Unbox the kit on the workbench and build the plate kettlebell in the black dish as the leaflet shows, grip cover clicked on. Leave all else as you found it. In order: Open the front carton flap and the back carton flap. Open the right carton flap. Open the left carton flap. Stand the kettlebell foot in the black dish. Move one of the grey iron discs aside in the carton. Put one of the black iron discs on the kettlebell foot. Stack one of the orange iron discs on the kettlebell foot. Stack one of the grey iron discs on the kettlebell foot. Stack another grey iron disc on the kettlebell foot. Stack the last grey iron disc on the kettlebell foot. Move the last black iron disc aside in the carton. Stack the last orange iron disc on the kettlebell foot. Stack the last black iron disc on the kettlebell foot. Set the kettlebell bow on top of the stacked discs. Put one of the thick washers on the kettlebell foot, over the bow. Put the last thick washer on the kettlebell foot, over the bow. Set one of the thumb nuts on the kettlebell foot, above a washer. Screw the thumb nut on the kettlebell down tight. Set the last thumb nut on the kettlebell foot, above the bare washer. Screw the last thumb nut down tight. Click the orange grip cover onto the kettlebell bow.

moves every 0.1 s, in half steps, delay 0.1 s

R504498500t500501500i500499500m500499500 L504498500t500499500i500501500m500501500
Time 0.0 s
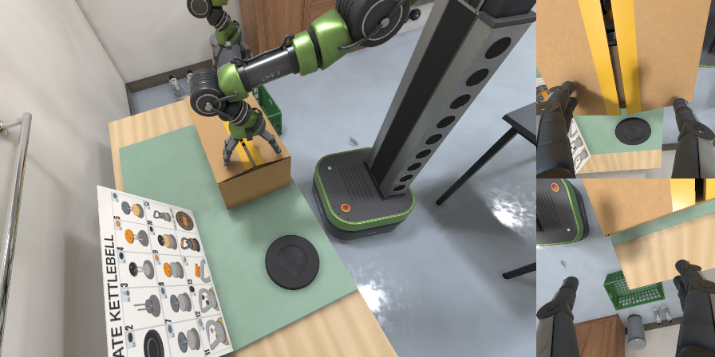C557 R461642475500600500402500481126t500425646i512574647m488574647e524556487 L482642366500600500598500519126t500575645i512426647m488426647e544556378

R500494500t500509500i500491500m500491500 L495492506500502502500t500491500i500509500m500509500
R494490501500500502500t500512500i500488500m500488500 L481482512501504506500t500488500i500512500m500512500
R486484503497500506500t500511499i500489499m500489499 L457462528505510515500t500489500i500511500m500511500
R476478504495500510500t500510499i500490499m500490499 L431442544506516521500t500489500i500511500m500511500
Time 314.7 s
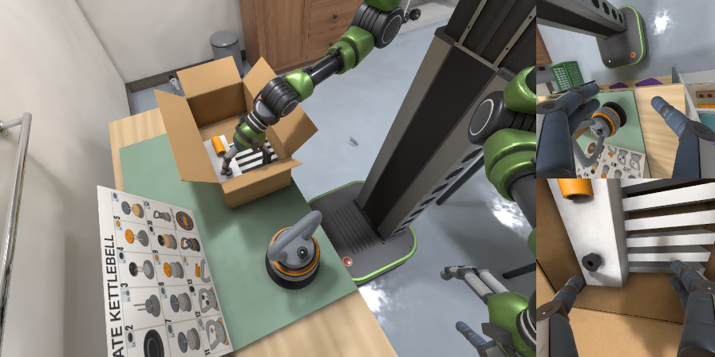C557 R476657366481597484590524537117t500432646i512567647m488566647e569591435 L578628268497590543506543410070t500544645i512457647m488457647e608591338

R489488507497524494500t500511500i500490499m500488500
R489488507497524494500t500511500i500490500m500488500
R489488505497524494500t500511500i500489500m500488500
R489490505497524494500t500511500i500488500m500488500
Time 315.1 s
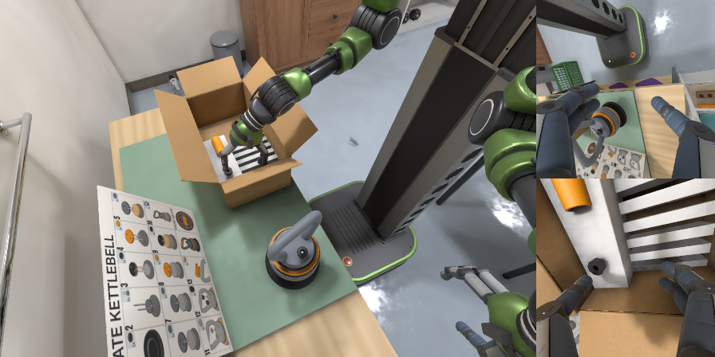C557 R474655367482597484594522525088t500447646i512553647m488551647e567591433 L578628268497590543506543410070t500544645i512457647m488457647e608591338

R489490505497524494500t500511500i500489500m500488500
R489490505497524494500t500512500i500488500m500488500
R489490505497524494500t500512500i500488500m500488500
R490490503497524494500t500512500i500488500m500488500
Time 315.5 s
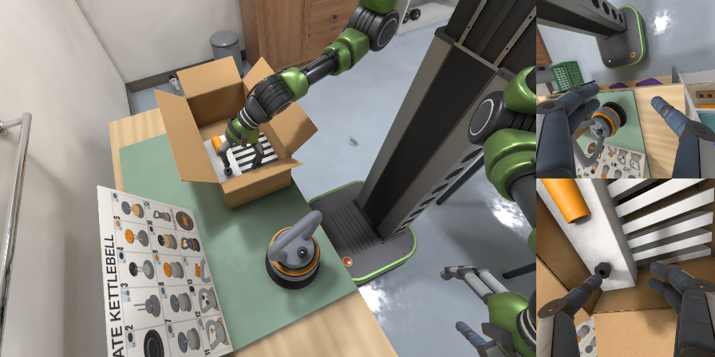C557 R472654368484597485598518512060t500461646i512539647m488536647e565592432 L578628268497590543506543410070t500544645i512457647m488457647e608591338

R488492501497524494500t500511500i500488500m500495500
R488492501497524494500t500506500i500494500m500495500
R488494501497524494500t500503500i500495500m500496500
R488494501497524494500t500505498i500497499m500495499
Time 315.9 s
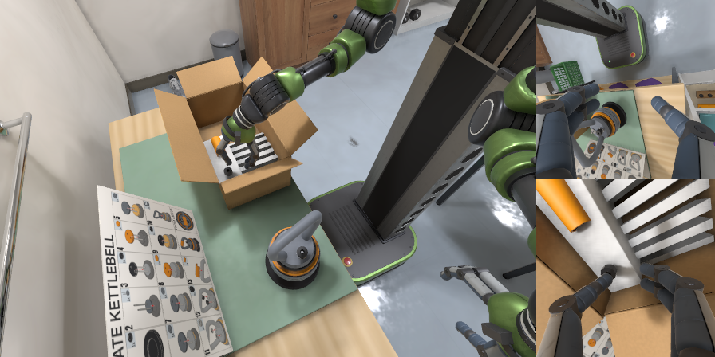C557 R470652368485598485599515498035t500474646i512526647m488527647e563592430 L578628268497590543506543410070t500544645i512457647m488457647e608591338

R486496499497524494500t500501500i500498500m500498500
R486496497497524494500
R486498497497524494500
R486496497497524494500
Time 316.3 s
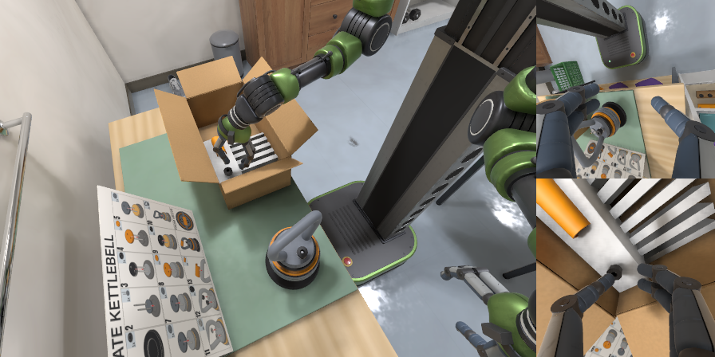C557 R468652368487598485598511484030t500476645i512524647m488523646e560592427 L578628268497590543506543410070t500544645i512457647m488457647e608591338

R486496497497524494500
R486498497497524494500
R486498497497524494500
R486498497497524494500
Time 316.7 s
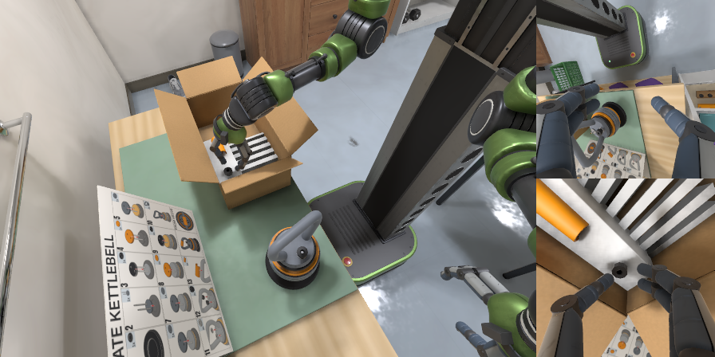C557 R465652367488598484595507471031t500475646i512524647m488523647e556592424 L578628268497590543506543410070t500544645i512457647m488457647e608591338

R484496496497524492500
R484498496497524492500
R486498497497522494500
R490498497498516496500
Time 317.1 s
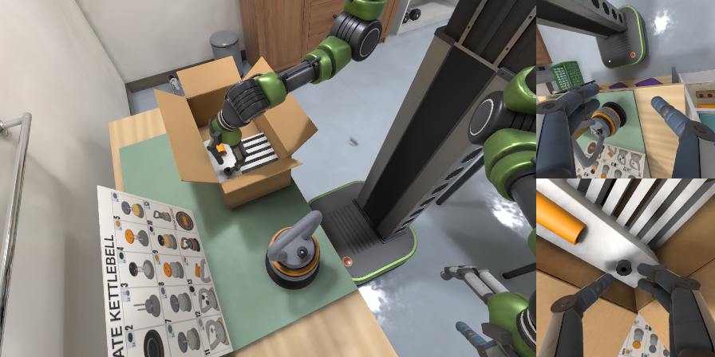C557 R463651366490598484591502458031t500475646i512524647m488523647e552592421 L578628268497590543506543410070t500544645i512457647m488457647e608591339

R496498500
hold
hold
hold
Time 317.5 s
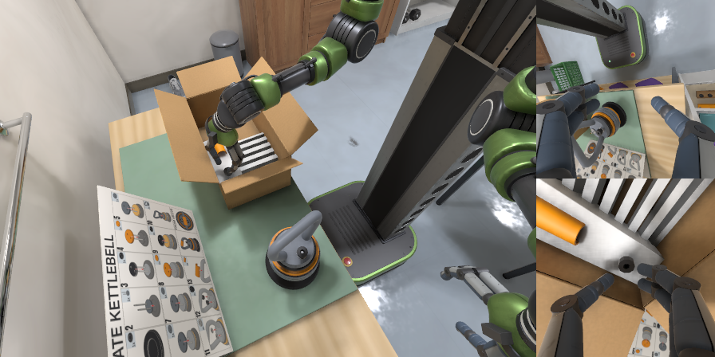C557 R461651365491598484587500451031t500475646i512524647m488523647e550591419 L578628268497590543506543410070t500544645i512457647m488457647e608591339

hold
R502516502
R502530502498500500500
R504538502
R502532502
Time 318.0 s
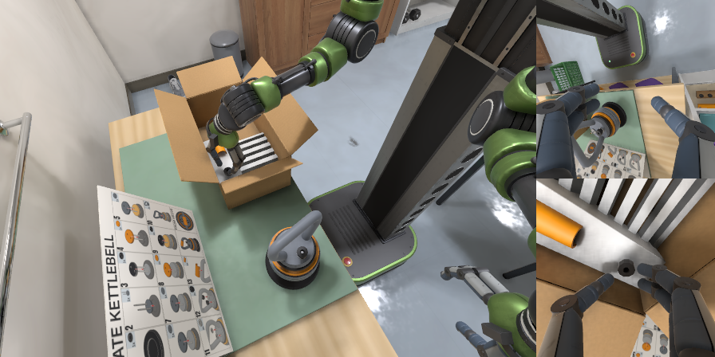C557 R461654366491598483587500451031t500475646i512524647m488523647e550591419 L578628268497590543506543410070t500544645i512457647m488457647e608591339

R504528502
R502522502
hold
R502506500
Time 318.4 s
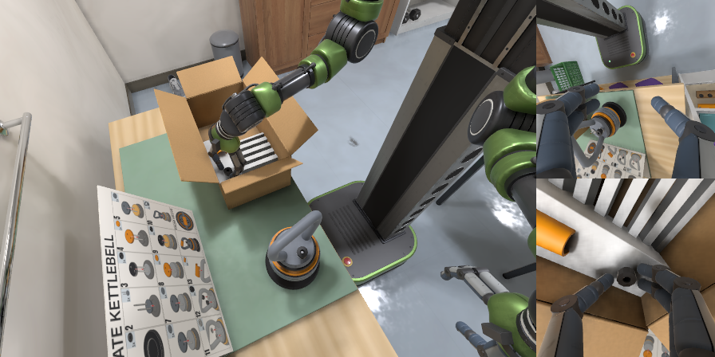C557 R462659366491598483587499451031t500475646i512524647m488523647e549591419 L578628268497590543506543410070t500544645i512457647m488457647e608591339

hold
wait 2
Rt500505500i500496500m500496500
Rt500506500i500495500m500495500
Rt500506500i500495500m500495500
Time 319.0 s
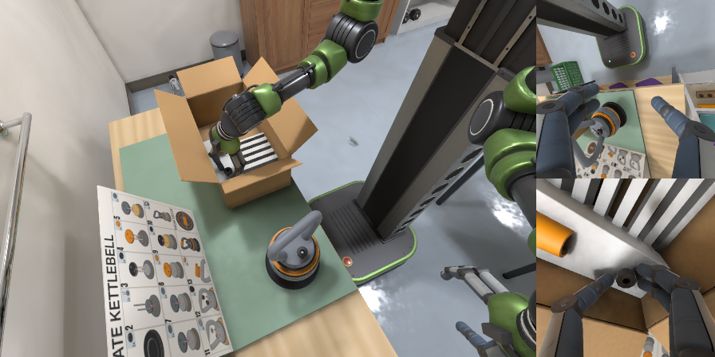C557 R462659366491598483587499452029t500476646i512523647m488523647e549591419 L578628268497590543506543410070t500544645i512457647m488457647e608591339

Rt500506500i500495500m500495500
Rt500501500i500495500m500498500
Rt500502499i500499499
Rt500507497i500496498m500495498
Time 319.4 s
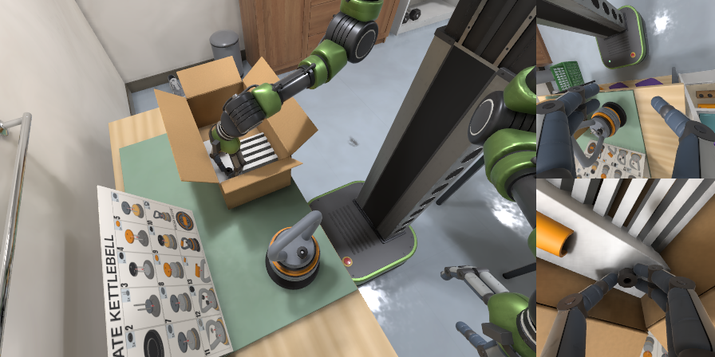C557 R462659365491598483587499451021t500481646i512519647m488519647e549591419 L578628268497590543506543410070t500544645i512457647m488457647e608591339

Rt500512495i500493497m500492497
Rt500514494i500490496m500489496
Rt500513495i500490497
hold
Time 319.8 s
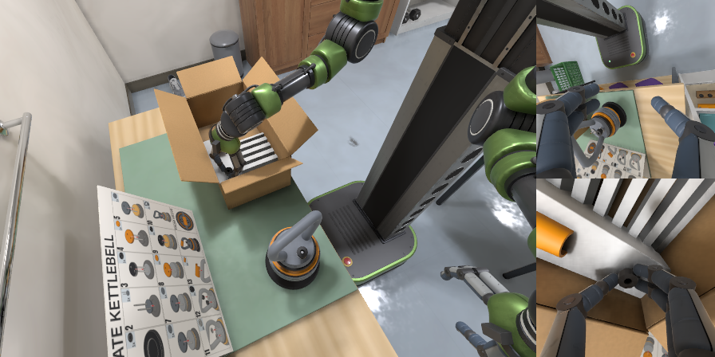C557 R462660366491598483587499451018t500483645i512518646m488518647e549591419 L578628268497590543506543410070t500544645i512457647m488457647e608591338

hold
R500490502
R502478502
R504460502
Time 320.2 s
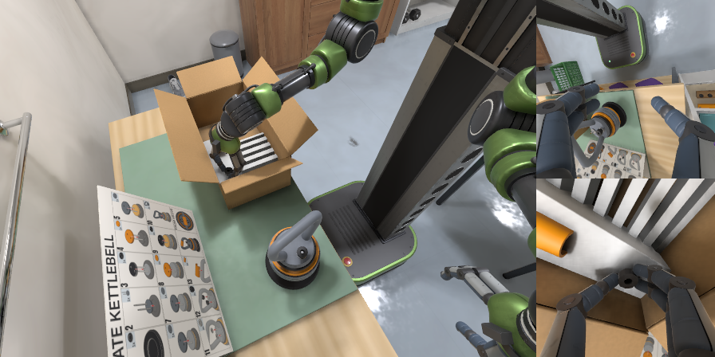C557 R462659366491598483587499452018t500483645i512518646m488518647e549591419 L578628268497590543506543410070t500544645i512457647m488457647e608591339

R512442499
R523420494502498500500
R536402483504494498500
R552396465510486497500
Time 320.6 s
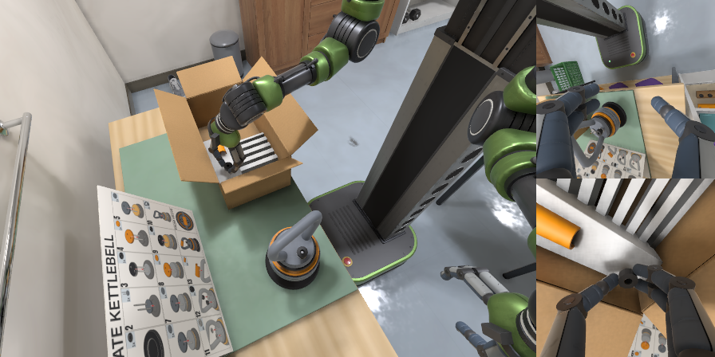C557 R463651365491598483588500452018t500483645i512518646m488518647e551591420 L578628268497590543506543410070t500544645i512457647m488457647e608591339

R568398444517480494500
R577404431519472492500
R580410423519468490500
R574426423515460491500
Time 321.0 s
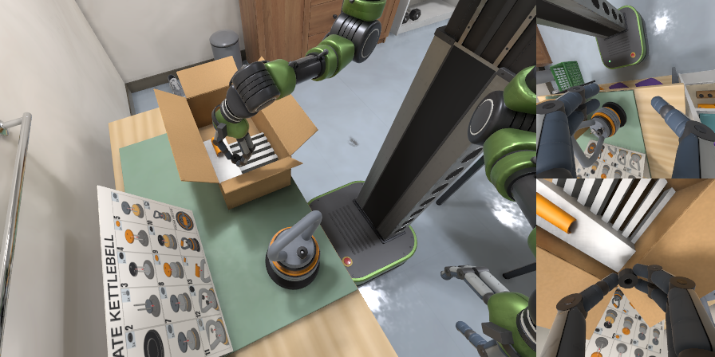C557 R472635358494599490592501460018t500483645i512518646m488518647e551591418 L578628268497590543506543410070t500544645i512457647m488457647e608591339

R568442426511456493500
R555462433505452494500
R544478440500450496500
R534490445496450498500
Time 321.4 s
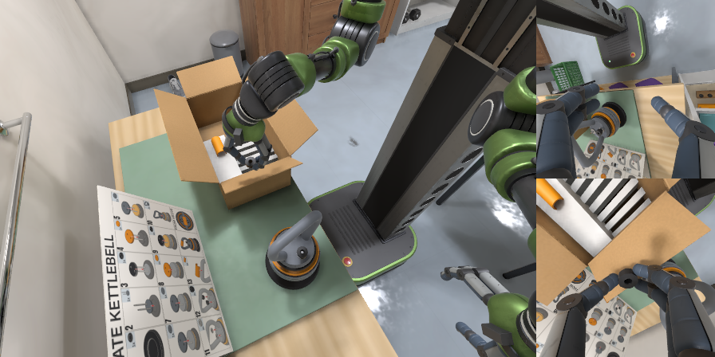C557 R484624346500600497598500483018t500483645i512518646m488518647e550591413 L578628268497590543506543410070t500544645i512457647m488457647e608591338

R529498451494450497500
R525502452492450499500
R525502454492450499500
R525504454492450499500
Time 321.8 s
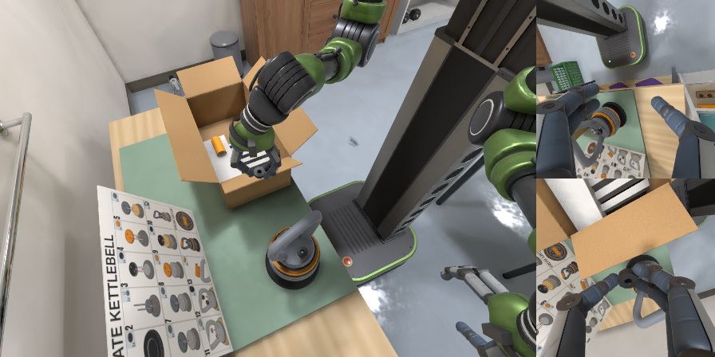C557 R489623337502600495599498511018t500483645i512518646m488518647e550590412 L578628268497590543506543410070t500544645i512457647m488457647e608591339

R525502454492452499500
R525502454490452497500
R525502452490452497500
R525504452490450497500t500511497m500488496
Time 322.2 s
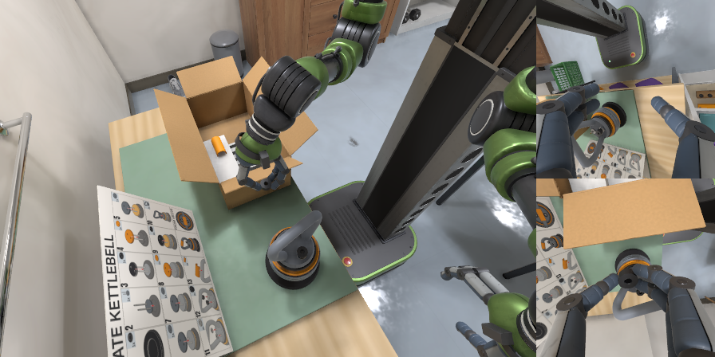C557 R493624329505600492592499538018t500483645i512518646m488518647e550590411 L578628268497590543506543410070t500544645i512457647m488457647e608591339

R525506452492450499500
R527518450492452499500
R531532449490454499500
R531556453490466497500
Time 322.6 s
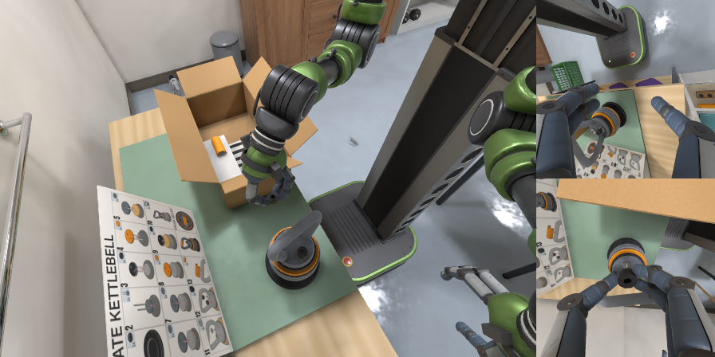C557 R497625321508599490578500562018t500483645i512518646m488518646e549590410 L578628268497590543506543410070t500544645i512457647m488457647e608591339

R530572461492478497500
R527580470494490495500
R522576476494496497500
R515552485
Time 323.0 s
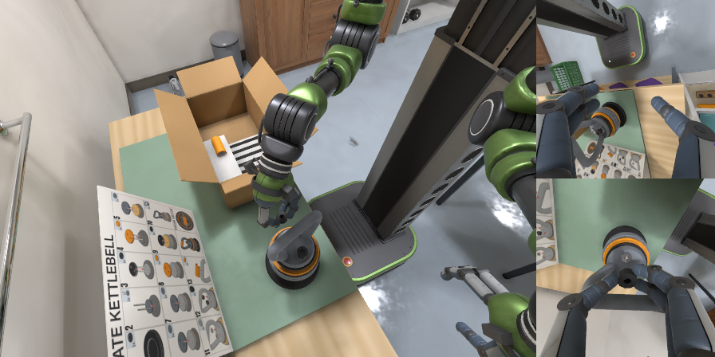C557 R501636313512598487567501574018t500483646i512518646m488518646e549590408 L578628268497590543506543410070t500544645i512457647m488457647e608591339

R509528495
R504508500
hold
hold
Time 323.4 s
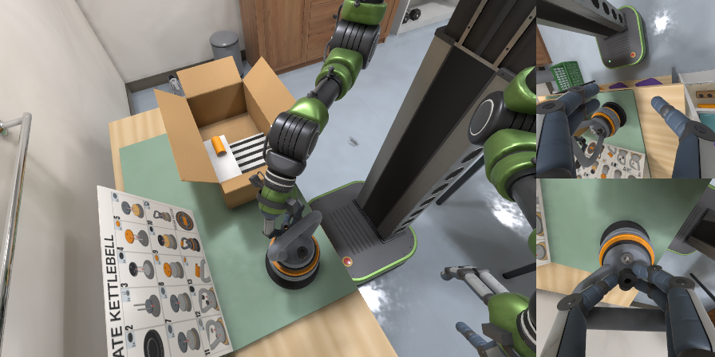C557 R503643311513598486567502574018t500483646i512518646m488518646e549590408 L578628268497590543506543410070t500544645i512457647m488457647e608591339

hold
hold
hold
R502498504
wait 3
R500518502
R500536504
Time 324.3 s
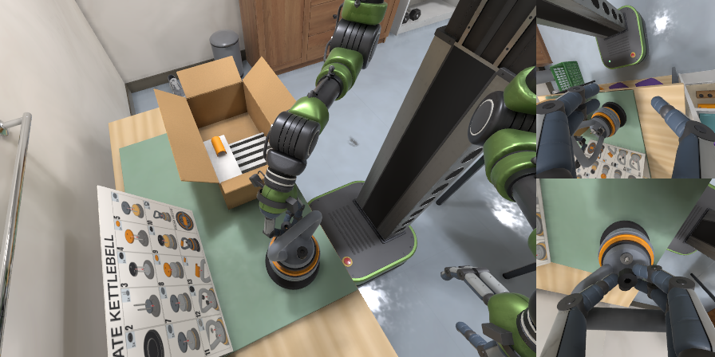C557 R503643311513598486567502574018t500483646i512518646m488518646e549590408 L578628268497590543506543410070t500544645i512457647m488457647e608591339

R500544504
R502540504
R502530502
R502522502
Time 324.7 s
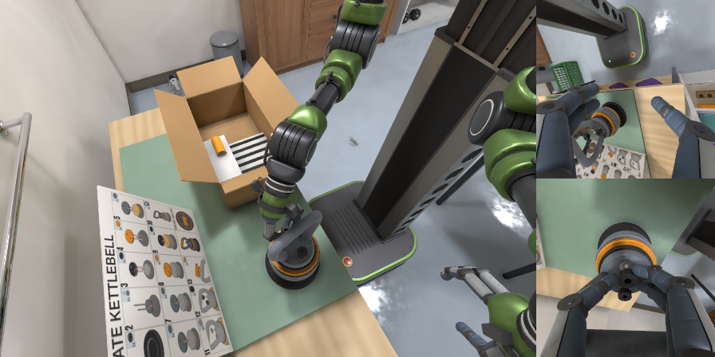C557 R503649311513598486567502574018t500483646i512518646m488518646e549590408 L578628268497590543506543410070t500544645i512457647m488457647e608591339

R502514502
hold
hold
hold
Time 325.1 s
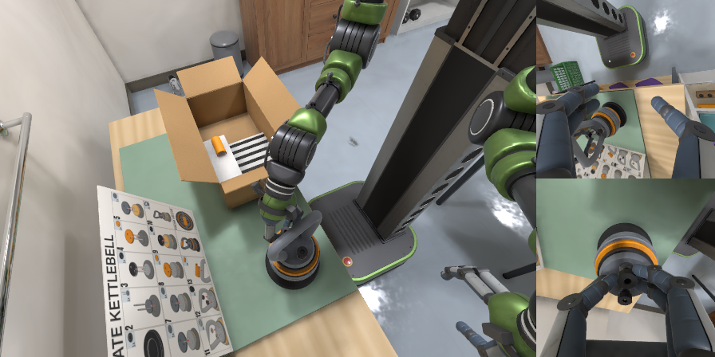C557 R503651311512598485567503574018t500483646i512517646m488517646e549590408 L578628268497590543506543410070t500544645i512457647m488457647e608591339

R504506504t500509497i500493498m500492497
Rt500503499i500498499m500497499
R507506507t500499500i500501500m500501500
R507504509502500498500t500498500i500502500m500502500
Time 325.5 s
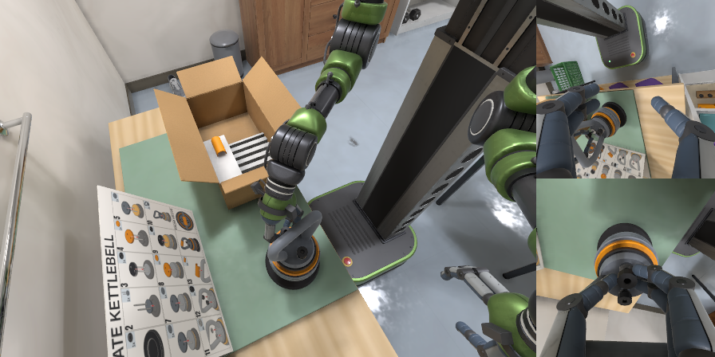C557 R503651311513598485567503574019t500482646i512518646m488518646e549590408 L578628268497590543506543410070t500544645i512457647m488457647e608591338

R511502511504500496500t500497500i500504500m500504500
R511498511506500497500t500496500i500505500m500504500
R511496513506498497500t500487499i500512500m500512500
R511494513508498497500t500481500i500519501m500519501
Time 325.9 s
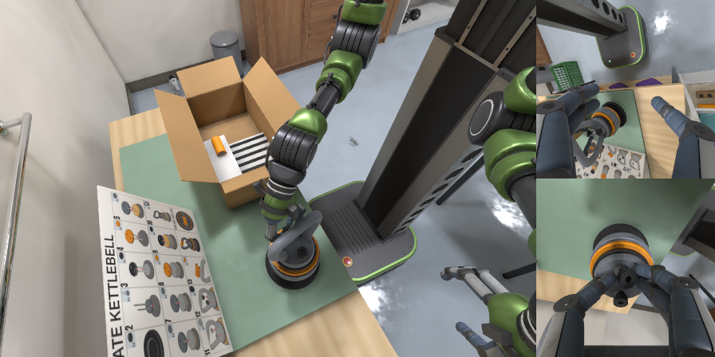C557 R505652313514598488567500574028t500477646i512522646m488522646e549590409 L578628268497590543506543410070t500544645i512457647m488457647e608591338

R509494513509498495500t500476500i500525501m500525501
R509496511509498495500t500481500i500520500m500520500
R509496511509498495500
R511496511509498495500
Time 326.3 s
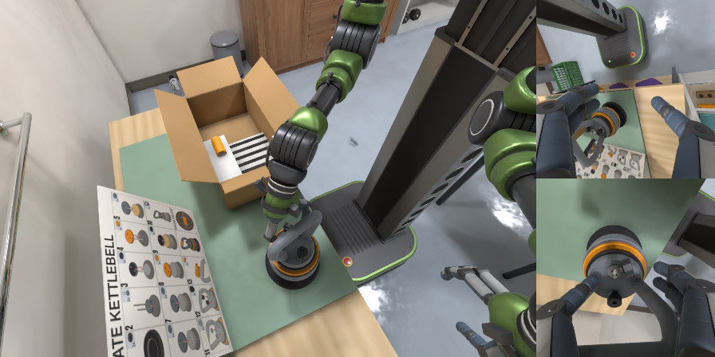C557 R506651315517598493566494575078t500452646i512547647m488547647e549590408 L578628268497590543506543410070t500544645i512457647m488457647e608591339

R511496513509498495500
R511496511509498495500
R507496509
hold
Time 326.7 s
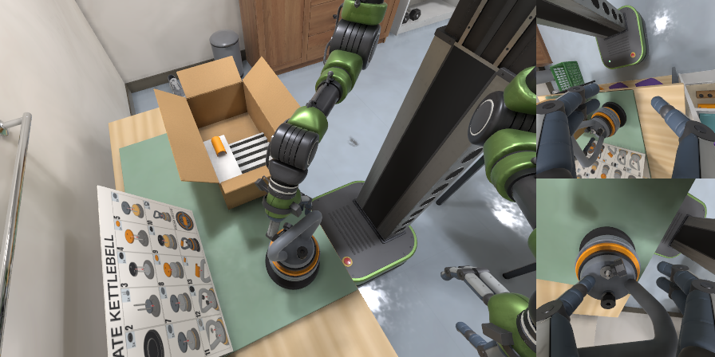C557 R508651316520598498565489575083t500449646i512550647m488550646e549589407 L578628268497590543506543410070t500544645i512457647m488457647e608591339

R502498504
hold
hold
R497490506504514496500t500508500i500492500m500491500
R493480509507528493500t500512500i500488500m500488500
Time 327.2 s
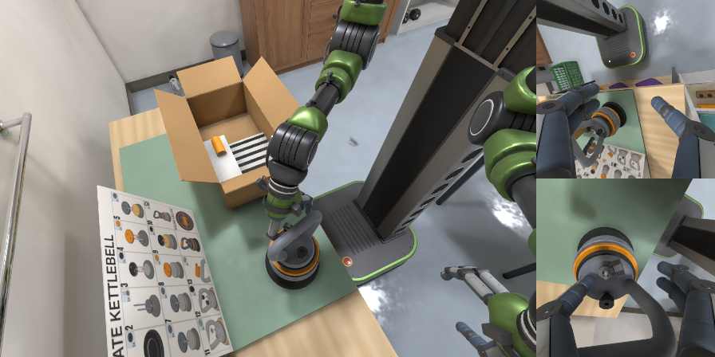C557 R508651317520598499565488575083t500450646i512550647m488550646e549589407 L578628268497590543506543410070t500544645i512457647m488457647e608591339

R489472513509540489500t500512500i500488500m500488500
R487474513511544487500t500512500i500488500m500488500
R487480511511546487500t500512500i500488500m500488500
R487486507511546487500t500511500i500488500m500489500
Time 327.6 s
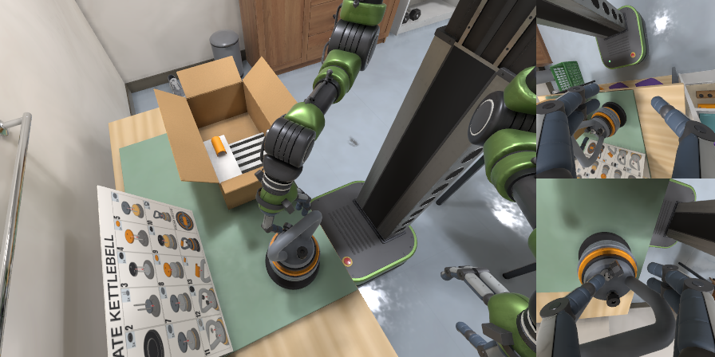C557 R506647318526597499578480559053t500465646i512535647m488535647e548589406 L578628268497590543506543410070t500544645i512457647m488457647e608591339

R489492505511546487500t500508498i500494499m500494499
R490496503511544487500t500503500i500497500m500498500
R490498503512544485500t500507498i500495499m500495499
R488498503511544487500t500516495i500487497m500488497
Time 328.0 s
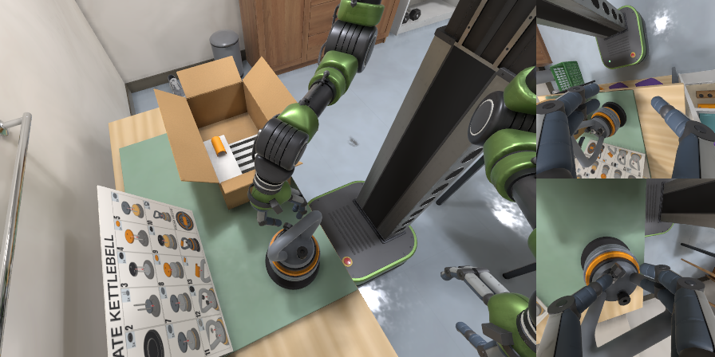C557 R504646319533594497589470536036t500474645i512527646m488527646e545588402 L578628268497590543506543410070t500544645i512457647m488457647e608591339

R488498503511546487500t500502500i500498500m500498500
R488498503511546487500t500494502i500503501m500503501
R488498503511546487500
R490500503512544485500
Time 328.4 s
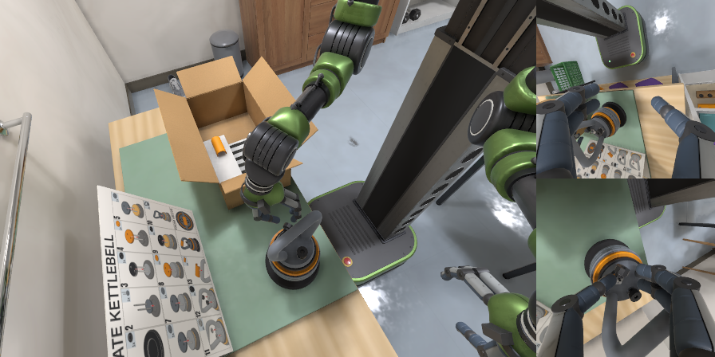C557 R502646319539592494592462510029t500477645i512523646m488523646e542586399 L578628268497590543506543410070t500544645i512457647m488457647e608591339

R490500503511544487500
R490502503511544487500
R496508502511544487500
R502516500511544487500
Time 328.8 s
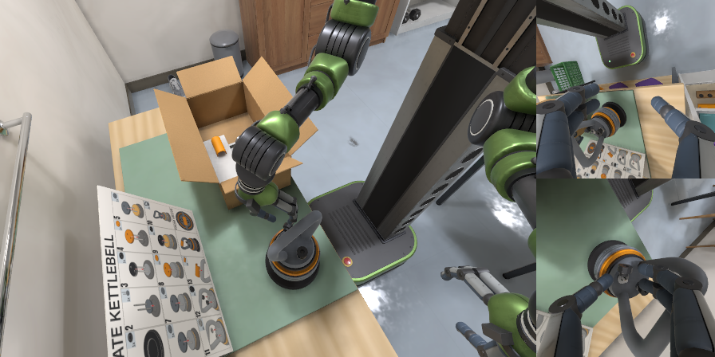C557 R501646319544589489588455484033t500474645i512525646m488525646e539584395 L578628268497590543506543410070t500544645i512457647m488457647e608591339

R508522499511542487500
R510524499509538489500
R508518499507526493500
hold
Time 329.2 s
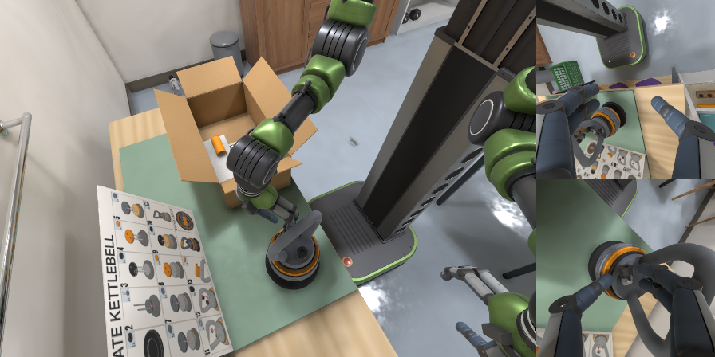C557 R502649318547587484578451462033t500474645i512525646m488525646e537583393 L578628268497590543506543410070t500544645i512457647m488457647e608591339

hold
R502500502
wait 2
R504504502
R506508501
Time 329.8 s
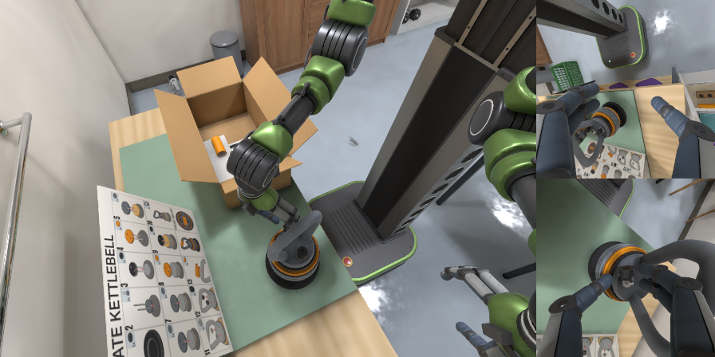C557 R502650318547587483576450458033t500474645i512525646m488525646e536582392 L578628268497590543506543410070t500544645i512457647m488457647e608591339

R510512501
R510512499
R510514499498498500500
R510514499
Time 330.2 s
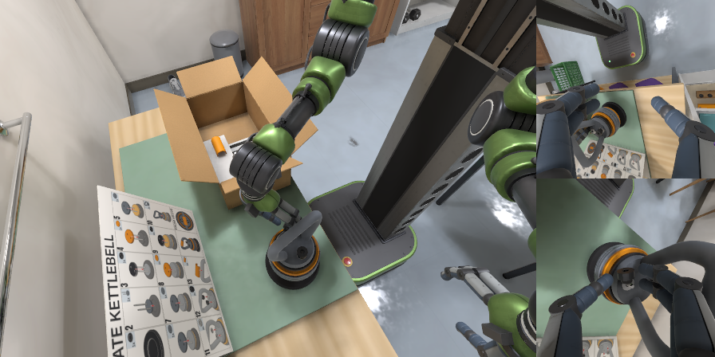C557 R503652318547587483576450459033t500474645i512525646m488525646e537582392 L578628268497590543506543410070t500544645i512457647m488457647e608591339

R510514499
R510512501
R506508501
hold
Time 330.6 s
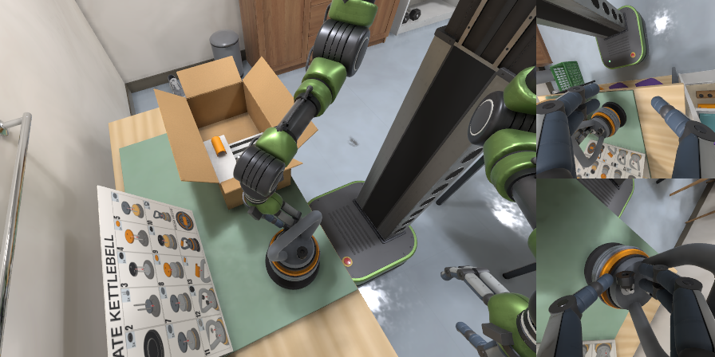C557 R505655317547586483576450460033t500474645i512525646m488525646e537582392 L578628268497590543506543410070t500544645i512457647m488457647e608591339

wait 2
Rt500504500i500496500m500497500
R502498502m500496500
Rt500504500i500495500
Rt500504500i500495500m500496500
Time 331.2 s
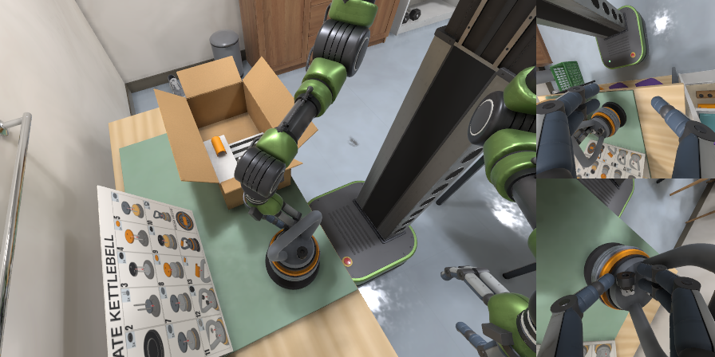C557 R505655317547586483576450460028t500477645i512522646m488523646e537582392 L578628268497590543506543410070t500544645i512457647m488457647e608591339

Rt500504500i500495500m500496500
Rt500504500i500495500m500496500
Rt500499500i500495500m500501500
Rt500499500i500495500
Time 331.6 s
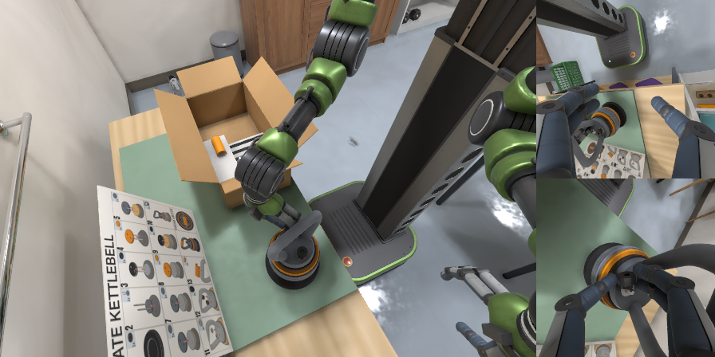C557 R505655317547586483576450460021t500481646i512518647m488520646e537582392 L578628268497590543506543410070t500544645i512457647m488457647e608591339

Ri500494500
Ri500494500
Ri500494500
Ri500494499
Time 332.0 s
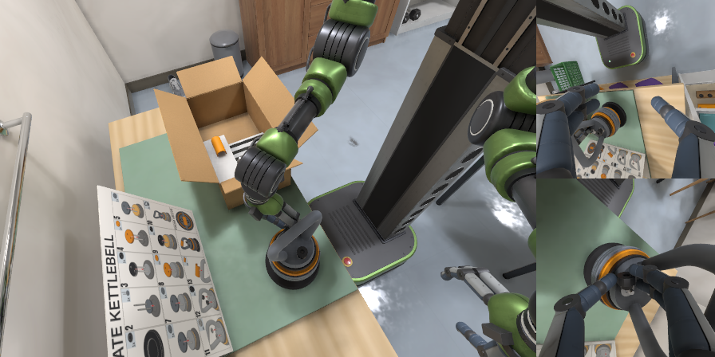C557 R505655317547586483576450460020t500479646i512512647m488521646e537582392 L578628268497590543506543410070t500544645i512457647m488457647e608591339

Ri500494499
Rt500503499i500498499m500498500
Rt500507498i500497498m500495499
hold
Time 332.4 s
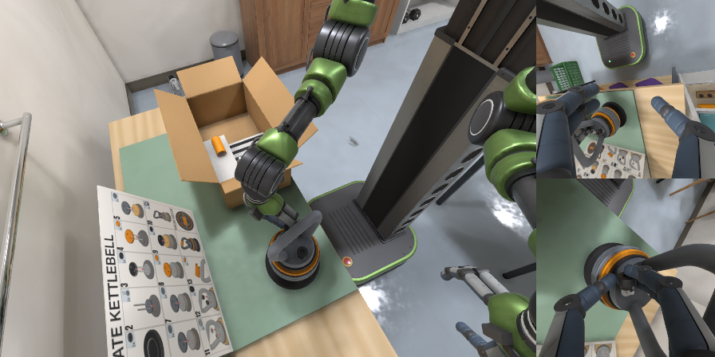C557 R505655317547586483576450460017t500480645i512506646m488521646e537582392 L578628268497590543506543410070t500544645i512457647m488457647e608591339

Ri500498499
Ri500498500m500494499
hold
Rm500493498
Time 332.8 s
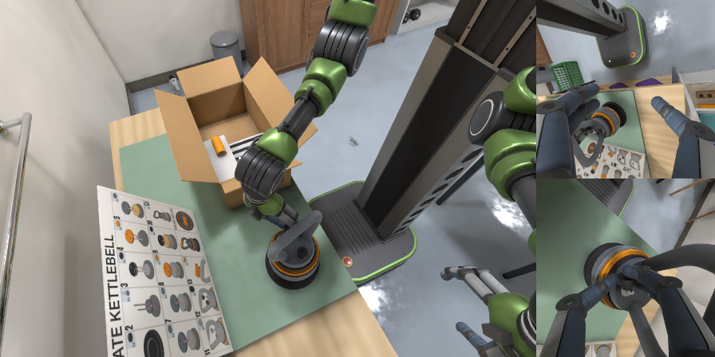C557 R505655317547586483576450460013t500482645i512504645m488521647e537582392 L578628268497590543506543410070t500544645i512457647m488457647e608591339

Rt500505498i500498499
Rt500506498m500493498
Ri500498499
Rm500492497
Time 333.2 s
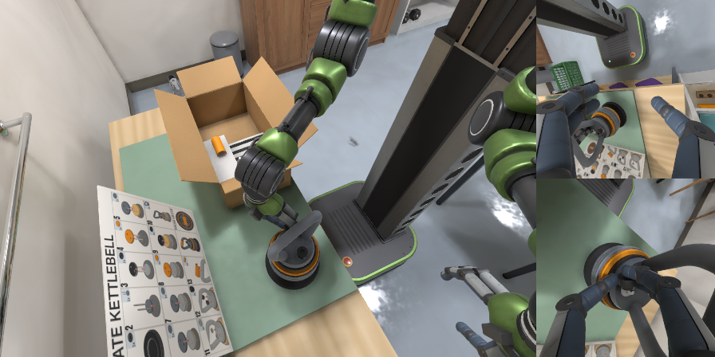C557 R505655317547586483576450460012t500483645i512503645m488520647e537582392 L578628268497590543506543410070t500544645i512457647m488457647e608591339

hold
Rt500506498
hold
Rt500507498i500498499
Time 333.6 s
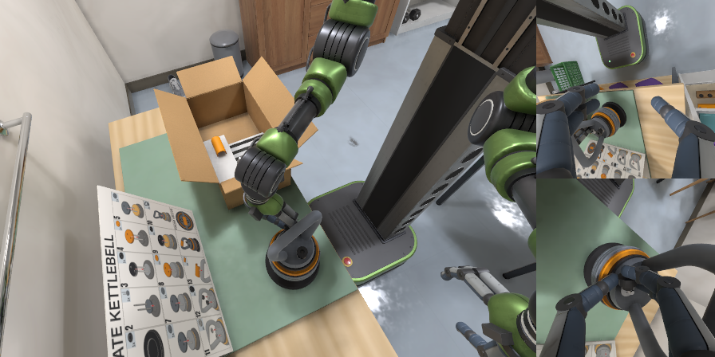C557 R505655317547586483576450460011t500483645i512502645m488520646e537582392 L578628268497590543506543410070t500544645i512457647m488457647e608591339

Rm500491497
hold
Rm500490497
Rt500507498
Ri500498499
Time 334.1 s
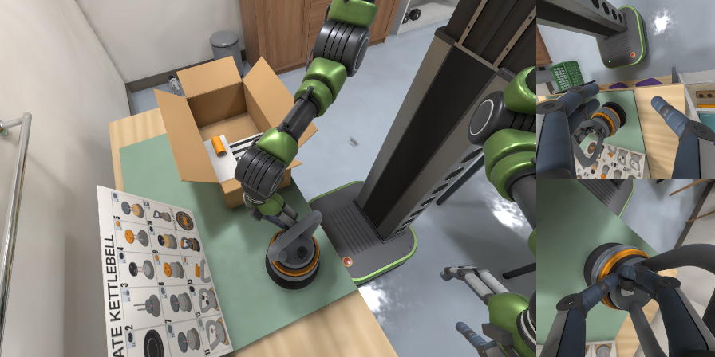C557 R505655317547586483576450460011t500483645i512502644m488520646e537582392 L578628268497590543506543410070t500544645i512457647m488457647e608591339

Rt500508497
R498492504i500497499m500489497
R495488506
R491482505
R491482505t500508497m500488496
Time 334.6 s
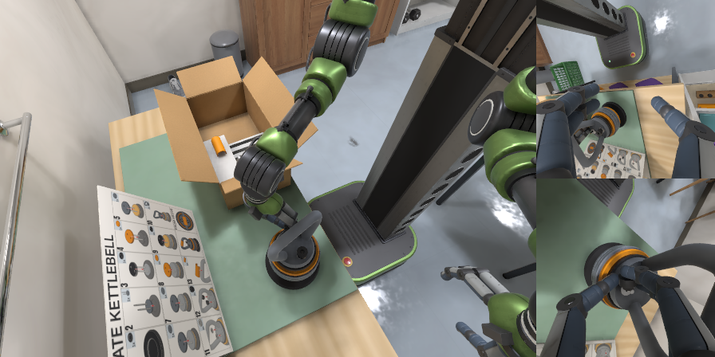C557 R505654317547586483576450460010t500484644i512501644m488521646e537583392 L578628268497590543506543410070t500544645i512457647m488457647e608591339

Rt500509497
R498492504
Rm500487496
Ri500497499
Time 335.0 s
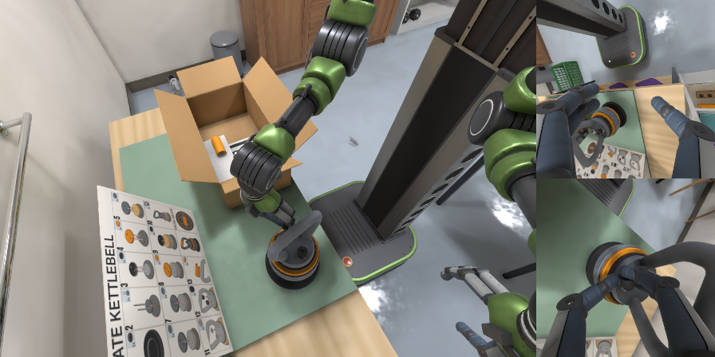C557 R503652318547586483576450459010t500484644i512501644m488521646e537583392 L578628268497590543506543410070t500544645i512457647m488457647e608591339

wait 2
R489474507
R477448512
R466424517498504500500
R464414521494508499500
